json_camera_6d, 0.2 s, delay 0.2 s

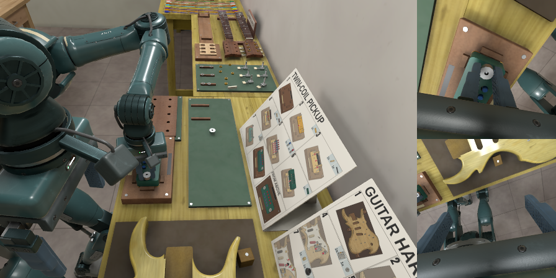R -164 99 333, -5 73 68, -7 68 -73, 110. L -161 91 699, -5 73 68, -97 14 -22, 19. Base. Camera 1471, 5 -73 -68
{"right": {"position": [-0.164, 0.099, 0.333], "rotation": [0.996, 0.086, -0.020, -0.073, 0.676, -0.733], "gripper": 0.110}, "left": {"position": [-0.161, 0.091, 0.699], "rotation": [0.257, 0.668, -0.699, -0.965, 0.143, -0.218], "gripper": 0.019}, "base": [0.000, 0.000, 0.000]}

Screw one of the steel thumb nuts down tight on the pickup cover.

{"right": {"position": [-0.163, 0.099, 0.334], "rotation": [0.996, 0.087, -0.019, -0.073, 0.676, -0.733], "gripper": 0.110}, "left": {"position": [-0.161, 0.093, 0.700], "rotation": [0.483, 0.615, -0.624, -0.874, 0.301, -0.380], "gripper": 0.034}, "base": [0.000, 0.000, 0.000]}
